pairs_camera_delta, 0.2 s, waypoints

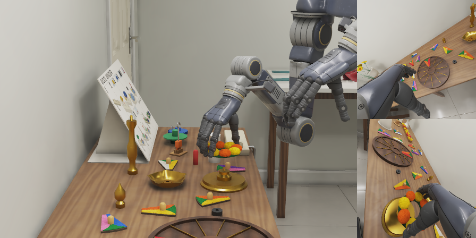R 121 79 1465, 0 97 25, -70 18 -69, 96, tips 15 -14 122, 21 103 125, 4 104 125, -12 99 122, -27 98 106. L 269 -4 1048, 0 97 25, 99 -4 14, 96, tips 15 12 123, 21 -106 124, 4 -106 125, -13 -107 122, -28 -104 102. Base. Camera 1330, 0 -97 -25

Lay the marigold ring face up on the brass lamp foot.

R: position x=+10 y=+15 z=+5 rotation rx=+0.1 ry=-1.8 rz=-1.0 grip=-8 thumb thumb_x=+0 thumb_y=+14 thumb_z=+3 index index_x=-1 index_y=-7 index_z=+2 middle middle_x=+0 middle_y=-4 middle_z=+1 ring ring_x=+1 ring_y=-3 ring_z=+1 little little_x=+0 little_y=+0 little_z=+0 | L: position x=+0 y=+0 z=+0 | base forward=+0 left=+0 turn_left=+0.0
